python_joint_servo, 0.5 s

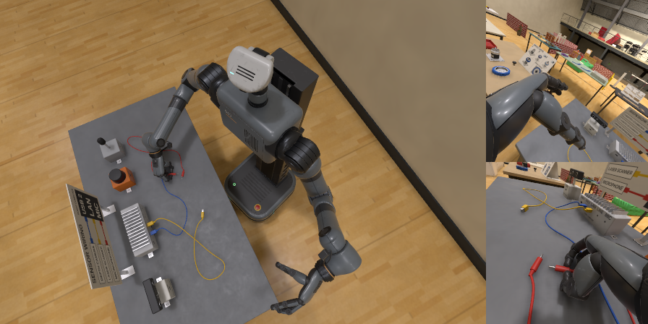R joints -10 48 -15 108 75 -52 -18, 425 -253 -1, -20 32 -93, 84 54 0, 0, tips 18 33 107, 25 54 108, 6 44 72, -13 40 64. L joints -9 23 56 138 74 -83 53, 415 450 401, 56 -70 -44, -78 -62 -2, 96, tips 17 13 122, 29 -106 124, 6 -107 125, -18 -107 121. Torso joints 708. Base. Camera 421 348 1287, -23 -28 -93, -71 70 -4
right.servo_j([-0.178, 0.836, -0.261, 1.887, 1.301, -0.904, -0.311])
right.gripper.move(0.000)
right.move_thumb(0.018, 0.033, 0.107)
right.move_index(0.025, 0.054, 0.108)
right.move_middle(0.006, 0.044, 0.072)
right.move_ring(-0.013, 0.040, 0.064)
left.servo_j([-0.153, 0.407, 0.983, 2.402, 1.288, -1.448, 0.924])
left.gripper.move(0.096)
left.move_thumb(0.017, 0.013, 0.122)
left.move_index(0.029, -0.106, 0.124)
left.move_middle(0.006, -0.107, 0.125)
left.move_ring(-0.018, -0.107, 0.121)
torso.move(0.708)
base.move(0.000, 0.000, 0.000)

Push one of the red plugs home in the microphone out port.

right.servo_j([-0.188, 0.854, -0.243, 1.923, 1.301, -0.919, -0.279])
right.move_thumb(0.018, 0.041, 0.104)
right.move_index(0.024, 0.047, 0.105)
right.move_middle(0.006, 0.044, 0.066)
right.move_ring(-0.013, 0.040, 0.059)
left.servo_j([-0.154, 0.406, 0.985, 2.402, 1.290, -1.449, 0.923])
